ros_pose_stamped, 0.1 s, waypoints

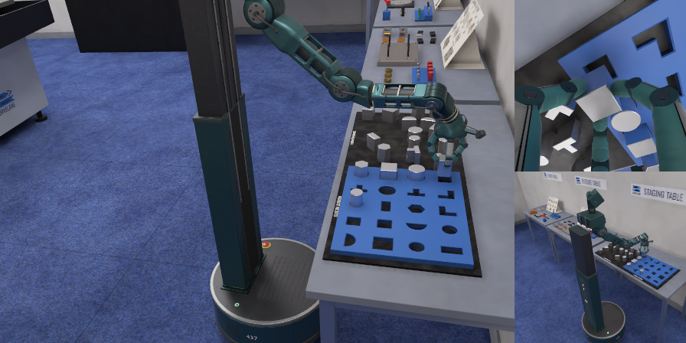R 654 -26 911, -1 0 -100, -83 -56 1, 36, tips 0 -27 152, 20 11 151, -25 15 152. Base. Camera 579 -1426 1708, -32 79 -51, 94 32 -10
pose: {position: {x: 0.6541, y: -0.0258, z: 0.9114}, orientation: {x: 0.884, y: -0.467, z: -0.006, w: 0.002}}
gripper: {position: 0.0360}
thumb: {thumb_x: 0.0000, thumb_y: -0.0270, thumb_z: 0.1518}
index: {index_x: 0.0195, index_y: 0.0113, index_z: 0.1513}
middle: {middle_x: -0.0254, middle_y: 0.0147, middle_z: 0.1517}
base: {forward: 0.0000, left: 0.0000, turn_left: 0.000}

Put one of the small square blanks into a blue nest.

pose: {position: {x: 0.6585, y: -0.0313, z: 0.9046}, orientation: {x: 0.883, y: -0.470, z: -0.001, w: 0.002}}
gripper: {position: 0.0217}
thumb: {thumb_x: 0.0000, thumb_y: -0.0119, thumb_z: 0.1459}
index: {index_x: 0.0058, index_y: 0.0039, index_z: 0.1444}
middle: {middle_x: -0.0054, middle_y: 0.0017, middle_z: 0.1417}
base: {forward: 0.0000, left: 0.0000, turn_left: 0.001}
